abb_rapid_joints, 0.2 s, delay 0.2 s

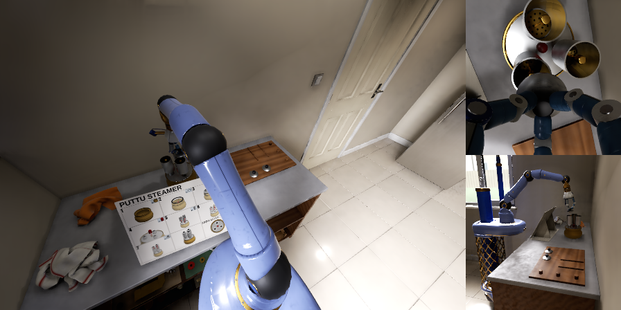R joints -17 36 -12 67 8 66 52, 649 109 286, 19 4 -98, 68 -72 11, 14, tips 0 -15 146, 13 8 145, -13 7 146. Torso joints 595. Base. Camera 16 116 785, 66 -31 -68, -42 -91 0
MoveAbsJ [-17.2,36.1,-11.7,66.8,8.1,66.5,51.9], vmax, fine, tool0;
g_MoveTo 14.3;
Set_thumb [0.0,-15.4,145.6];
Set_index [13.0,7.7,145.2];
Set_middle [-13.1,7.0,145.5];
Set_torso [595.0];
Set_base [0.0,0.0,0.0];

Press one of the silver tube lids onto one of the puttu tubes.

MoveAbsJ [-17.4,39.7,-11.0,64.2,8.5,68.7,52.2], vmax, fine, tool0;
g_MoveTo 0.2;
Set_thumb [0.0,0.4,136.7];
Set_index [-4.7,-3.4,133.4];
Set_middle [5.1,-4.7,133.6];
Set_base [0.0,0.1,0.0];
